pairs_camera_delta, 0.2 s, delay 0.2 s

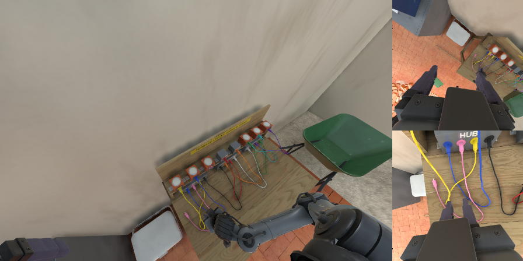R 65 448 693, -22 36 91, 79 -49 38, 25. L -265 239 198, 0 61 79, 53 -67 52, 94. Base. Camera 956, 0 -62 -79

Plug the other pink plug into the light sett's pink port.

R: position x=-81 y=+33 z=+12 rotation rx=+1.7 ry=-2.8 rz=-1.9 | L: position x=-1 y=+0 z=+0 | base forward=+0 left=+0 turn_left=+0.0
